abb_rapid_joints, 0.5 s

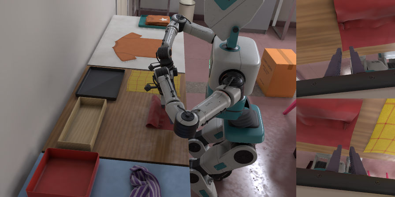R joints 104 12 -101 102 118 -82 80, 309 4 61, -28 -2 -96, 8 -100 0, 23. L joints 81 58 -76 126 105 -102 75, 289 222 61, -28 -2 -96, 8 -100 0, 23. Torso joints 229. Base. Camera 247 1343 964, 12 -81 -58, -98 -19 5
T_ROB_R: MoveAbsJ [103.6,11.6,-101.5,101.6,118.2,-81.5,79.8], vmax, fine, tool0;
T_ROB_R: g_MoveTo 23.3;
T_ROB_L: MoveAbsJ [80.9,58.1,-76.3,126.2,105.4,-102.5,74.9], vmax, fine, tool0;
T_ROB_L: g_MoveTo 23.5;
Set_torso [228.8];
Set_base [0.0,0.0,0.0];

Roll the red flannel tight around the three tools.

T_ROB_R: MoveAbsJ [101.2,11.7,-105.1,111.1,110.9,-73.9,88.1], vmax, fine, tool0;
T_ROB_L: MoveAbsJ [74.9,61.6,-79.4,135.5,96.7,-96.2,78.7], vmax, fine, tool0;
Set_base [0.1,0.0,0.0];
